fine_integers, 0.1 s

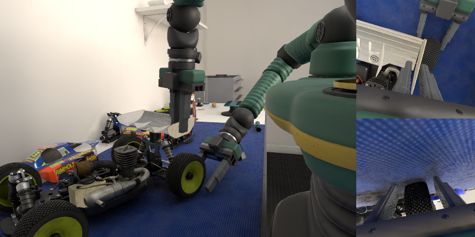R 381 -72 21, 29 80 -53, -94 34 0, 68. L 417 -41 181, 8 -3 -100, -95 30 -9, 16. Base. Camera 156 513 327, 42 -88 -20, -90 -43 -3
38086,-7213,2080,-12704,18184,7029,6784,41746,-4070,18142,-18305,24857,-1108,1648,0,0,0

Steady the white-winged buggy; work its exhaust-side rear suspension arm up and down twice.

38557,-5870,2027,-12693,18194,7026,5249,41662,-4108,17776,-18319,24862,-1083,30,5,-5,0
